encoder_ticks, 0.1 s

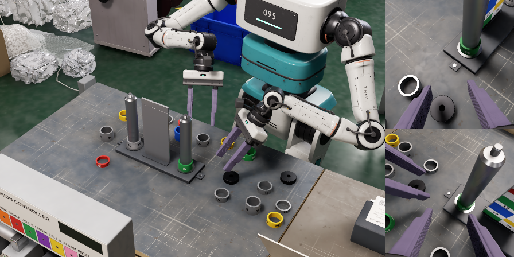R joints 47 37 -63 132 41 -84 -140, 412 -40 142, 43 36 -83, 64 -77 0, 62. L joints 26 37 -52 127 26 -79 -146, 436 85 69, 49 -28 -82, -49 -87 0, 62. Torso joints 396. Base. Camera 1425 889 1187, -57 -54 -62, -69 72 1
2586,2468,1330,3553,2513,1095,450,62,2342,2467,1457,3488,2341,1149,390,62,396,0,0,2048

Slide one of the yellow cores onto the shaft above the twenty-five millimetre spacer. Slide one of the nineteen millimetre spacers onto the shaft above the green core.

2552,2475,1275,3549,2499,1153,385,62,2331,2572,1497,3506,2443,1183,350,62,396,0,0,2048
